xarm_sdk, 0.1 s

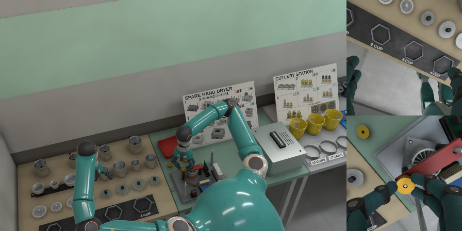R 371 -76 975, 1 0 -100, -83 -56 0, 18, tips 0 -18 145, 12 17 147, -12 17 147. L 484 328 1085, 0 0 -100, 0 -100 0, 126, tips 0 75 145, 12 -74 147, -12 -74 147. Base. Camera -430 704 2346, 55 -49 -68, -67 -74 -1
right.set_servo_cartesian([371.2, -76.2, 975.5, -179.7, -0.5, -55.8])
right.set_gripper_position(124)
right.move_thumb(0.0, -18.2, 145.3)
right.move_index(11.5, 17.4, 146.6)
right.move_middle(-11.5, 17.2, 146.8)
left.set_servo_cartesian([484.2, 327.6, 1085.2, 180.0, 0.0, 0.0])
left.set_gripper_position(850)
left.move_thumb(0.0, 75.1, 145.4)
left.move_index(11.5, -74.0, 146.6)
left.move_middle(-11.5, -74.0, 146.6)
base.move(0.0, 0.0, 0.0)

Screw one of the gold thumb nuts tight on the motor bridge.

right.set_servo_cartesian([371.7, -77.1, 975.5, -179.7, -0.5, -83.3])
right.set_gripper_position(20)
right.move_thumb(0.0, -8.9, 141.2)
right.move_index(11.5, 9.7, 143.6)
right.move_middle(-11.5, 9.2, 143.8)
left.set_servo_cartesian([484.4, 327.8, 1085.2, 180.0, 0.0, 0.0])
base.move(-0.2, -0.1, 0.0)
